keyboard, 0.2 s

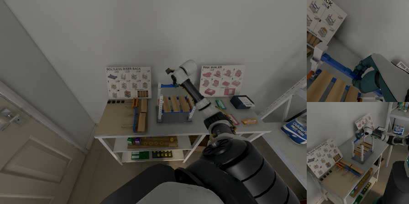R 163 452 617, -1 100 3, -4 -3 100, 7, tips 15 35 124, 24 57 125, 7 58 125, -10 43 56, -22 42 51. Base. Camera 712, 0 71 70, 100 0 0

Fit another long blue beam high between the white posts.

> f3 w3 k4 x7 thumb -1 0 0
